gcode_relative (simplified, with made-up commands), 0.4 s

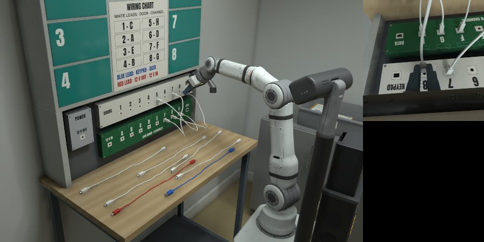R 637 -157 238, 68 -5 -73, 7 100 0, 11. Base. Camera -236 1134 774, 52 -75 -41, -81 -58 2

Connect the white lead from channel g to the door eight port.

G91 G1 X17.6 Y-1.2 Z0.6 A-0.3 B-0.3 C0.0 S0.0
